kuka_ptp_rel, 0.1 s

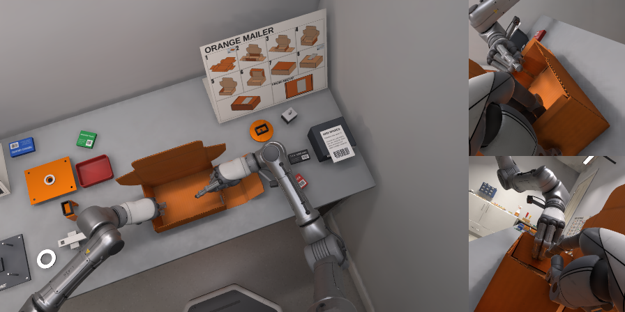R joints 20 23 -5 85 97 -86 -68, 553 -144 820, -10 60 -80, 10 80 59, 0, tips 27 85 102, 31 119 131, 6 44 69, -11 40 63. L joints 35 41 -54 110 67 -50 -39, 554 62 822, 21 -13 -97, 5 99 -13, 13, tips 16 -34 133, 25 -64 134, 7 -63 133, -11 -45 64. Torso joints 769. Base. Camera 241 -100 2099, 30 -11 -95, -34 -94 0

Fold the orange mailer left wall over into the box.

L: PTP_REL {A1 -0.14, A2 0.10, A3 0.00, A4 0.15, A5 -0.07, A6 0.04, A7 0.01}
L: GRIP(0.0)
L: SET_thumb({thumb_x 0.2, thumb_y -2.8, thumb_z -1.2})
L: SET_index({index_x 0.0, index_y 2.4, index_z -1.3})
L: SET_middle({middle_x -0.8, middle_y 2.3, middle_z -1.2})
